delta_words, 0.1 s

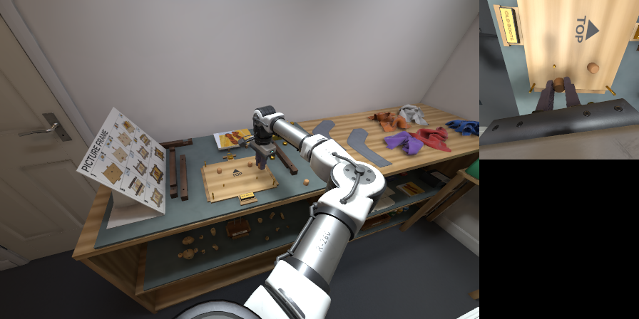R 89 503 573, 1 100 -1, -53 1 85, 20. Base. Camera 1431, 0 64 77, 100 0 0

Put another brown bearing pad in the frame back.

R right 1 down 1 close 20 B490514500
